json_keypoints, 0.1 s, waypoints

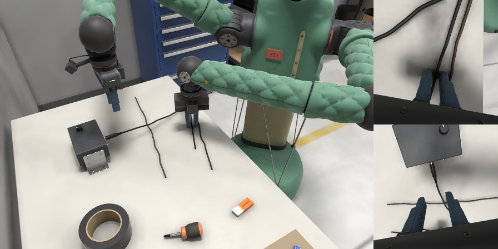R 712 -489 165, 0 0 -100, -71 -71 0, 35. L 569 -291 13, 0 1 -100, -36 93 1, 14. Camera 1286 -85 640, -73 -23 -65, -28 96 -2
{"right": {"points": [712.0, -488.6, 284.6, 731.5, -468.9, 164.6, 692.3, -508.2, 164.6]}, "left": {"points": [569.6, -291.8, 133.5, 562.9, -275.1, 13.6, 575.3, -307.1, 13.4]}}

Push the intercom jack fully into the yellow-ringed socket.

{"right": {"points": [711.5, -489.4, 284.8, 731.5, -469.1, 165.0, 692.3, -508.3, 164.6]}, "left": {"points": [569.4, -291.9, 133.2, 565.6, -282.0, 13.2, 572.8, -300.7, 13.1]}}
